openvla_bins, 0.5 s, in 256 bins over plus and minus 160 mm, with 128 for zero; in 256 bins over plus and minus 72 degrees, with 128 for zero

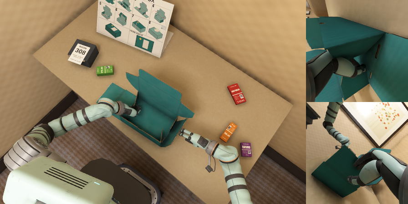R 138 153 1025, -52 -6 85, -63 -65 -43, 30, tips 13 18 104, 18 61 105, 4 60 105. L -87 24 1194, 28 -36 89, -84 -55 5, 0, tips 22 -34 104, 15 -42 104, 4 -38 101. Base. Camera 1144, -1 -37 -93

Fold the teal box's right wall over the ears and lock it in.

103 111 130 128 128 128 96 128 128 128 128 128 128 128 129 128 128 128 128 128 128 128 0 127 128 128 129 127 128 128 128 128 128 128 128
